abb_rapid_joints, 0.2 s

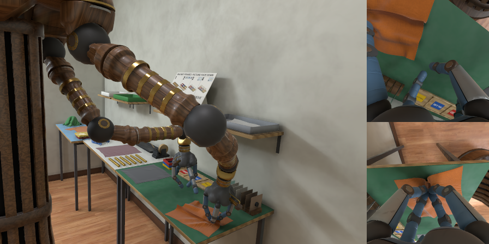R joints 72 66 -121 92 72 -55 -99, 568 -392 29, 3 20 -98, -60 79 14, 7, tips 0 -13 179, 13 3 179, 1 14 181, -7 -1 182. L joints -76 43 77 77 -37 -88 -16, 612 -141 79, 2 -9 -100, -94 35 -5, 15, tips 0 18 179, 146 0 157, 0 -17 178, -146 0 158. Torso joints 461. Base. Camera -209 -1042 627, 65 74 -17, 76 -65 5
T_ROB_R: MoveAbsJ [72.5,65.5,-120.8,91.5,71.7,-55.3,-98.9], vmax, fine, tool0;
T_ROB_R: g_MoveTo 6.9;
T_ROB_R: Set_thumb [0.0,-12.8,179.2];
T_ROB_R: Set_index [12.8,3.1,179.3];
T_ROB_R: Set_middle [1.2,13.6,180.8];
T_ROB_R: Set_ring [-7.4,-1.2,181.7];
T_ROB_L: MoveAbsJ [-76.0,43.1,76.6,77.0,-36.6,-87.9,-15.9], vmax, fine, tool0;
T_ROB_L: g_MoveTo 15.4;
T_ROB_L: Set_thumb [0.0,17.9,178.8];
T_ROB_L: Set_index [146.0,-0.3,157.1];
T_ROB_L: Set_middle [0.1,-17.1,178.4];
T_ROB_L: Set_ring [-145.7,0.0,157.6];
Set_torso [460.8];
Set_base [0.0,0.0,0.0];

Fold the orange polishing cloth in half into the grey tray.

T_ROB_R: MoveAbsJ [72.6,65.7,-120.7,91.9,71.8,-55.5,-98.8], vmax, fine, tool0;
T_ROB_R: g_MoveTo 0.0;
T_ROB_R: Set_thumb [0.0,-0.5,172.0];
T_ROB_R: Set_index [-4.3,0.1,168.3];
T_ROB_R: Set_middle [0.5,-7.6,167.8];
T_ROB_R: Set_ring [13.1,-0.1,168.7];
T_ROB_L: MoveAbsJ [-75.7,42.5,76.0,77.1,-34.4,-88.4,-21.9], vmax, fine, tool0;
T_ROB_L: g_MoveTo 15.8;
T_ROB_L: Set_thumb [0.0,18.0,178.8];
T_ROB_L: Set_index [146.1,-0.2,157.0];
T_ROB_L: Set_middle [0.1,-17.4,178.3];
T_ROB_L: Set_ring [-146.0,0.0,157.3];
Set_base [0.1,0.1,0.0];
